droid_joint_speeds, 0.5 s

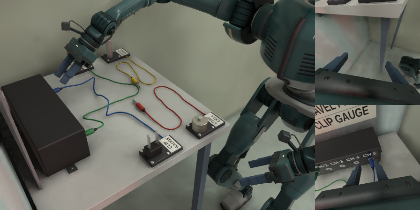R joints 114 66 -120 85 -106 36 35, 637 -452 954, 78 -4 -62, -6 -100 -1, 38. L joints 3 52 -39 136 -143 42 -21, 349 84 776, 48 -66 -57, -87 -32 -36, 110. Torso joints 295. Base. Camera 881 334 1452, -49 -61 -63, -78 63 -1

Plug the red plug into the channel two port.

[0.17, -0.15, -0.02, 0.48, -0.36, 0.83, 1.15, 0.65, 0.00, 0.00, 0.00, 0.00, 0.00, 0.00, 0.00, 0.00, 0.002, 0.000, 0.000, 0.000]
